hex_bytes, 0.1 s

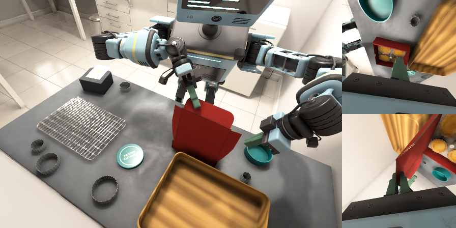R 106 388 385, 32 40 -86, 28 83 49, 7. L 279 459 298, -38 90 21, -48 0 -88, 0. Base. Camera 628, 4 75 66, 100 -6 0

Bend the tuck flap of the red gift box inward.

7D884C7D29548036AFED6800800800800800800FFF800800800
